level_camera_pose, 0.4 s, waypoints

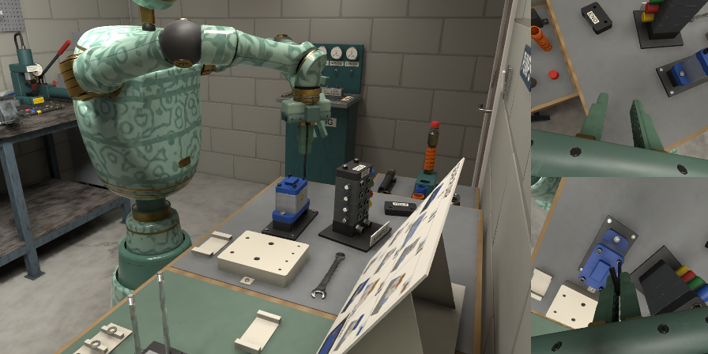R 97 310 1015, 0 100 0, 94 0 34, 5. L 156 330 1227, 30 82 -49, -85 0 -52, 30. Base. Camera 506, 0 35 93, 100 0 0
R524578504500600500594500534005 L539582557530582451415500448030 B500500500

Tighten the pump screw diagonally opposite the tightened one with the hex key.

R524577503500600500549500587000 L539583557
